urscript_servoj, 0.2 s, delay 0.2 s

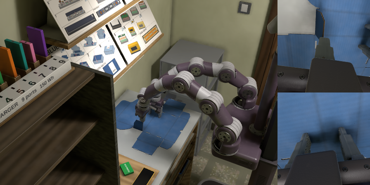R joints -17 54 19 59 0 48 -73, 553 -42 15, 0 0 -100, 100 0 0, 60. L joints -4 41 14 80 15 37 -12, 561 114 89, 14 -17 -97, -10 -98 16, 0. Torso joints 666. Base. Camera -89 1360 1347, 38 -70 -60, -88 -47 -1
servoj([-0.2893, 0.9496, 0.3274, 1.0315, -0.0025, 0.8345, -1.2794]) # right
rq_move(94) # right
servoj([-0.0771, 0.7186, 0.2369, 1.3943, 0.2697, 0.6534, -0.2119]) # left
rq_move(255) # left
set_torso([0.666])
set_base([0.000, 0.000, 0.0000])

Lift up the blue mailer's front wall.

servoj([-0.2896, 0.9690, 0.3320, 1.0236, -0.0002, 0.8198, -1.2770]) # right
rq_move(93) # right
servoj([-0.1440, 0.5411, 0.3381, 1.6166, 0.1940, 0.5854, -0.5910]) # left
rq_move(254) # left
set_base([0.000, 0.000, 0.0002])
